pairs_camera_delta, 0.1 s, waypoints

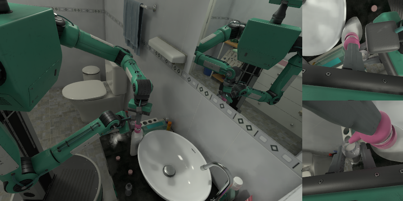R -104 134 926, 42 20 88, 30 89 -35, 30. L -67 113 845, -14 83 53, -97 -24 12, 0. Base. Camera 852, 13 -79 -60

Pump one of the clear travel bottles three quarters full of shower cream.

R: position x=+2 y=+0 z=+0 rotation rx=+0.0 ry=+0.0 rz=+0.1 grip=-6 | L: position x=+3 y=-18 z=-13 rotation rx=+0.3 ry=-0.9 rz=+0.0 | base forward=+0 left=+0 turn_left=+0.0
